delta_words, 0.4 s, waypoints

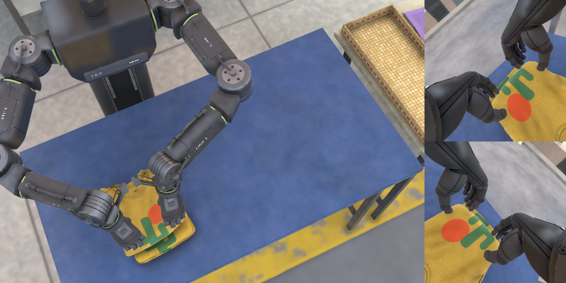R -273 1335 383, -9 95 31, 66 29 -69, 33, tips 12 17 104, 18 62 105, 4 62 105, -11 63 102, -23 65 91. L -188 1336 433, -23 95 23, -27 -29 92, 33, tips 13 -17 104, 18 -62 105, 4 -62 105, -11 -63 102, -23 -64 92. Base. Camera 2268, -4 90 44, 100 4 0

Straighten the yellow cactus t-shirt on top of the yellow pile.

R right 22 down 29 near 33 tipaway 5 tipleft 4 open 1t500499500i500500500m500500500r500500500l500500500 L right 17 down 29 near 35 tipaway 6 tipleft 2 open 1t500501500i500499500m500501500r500500500l500500500 B500500500
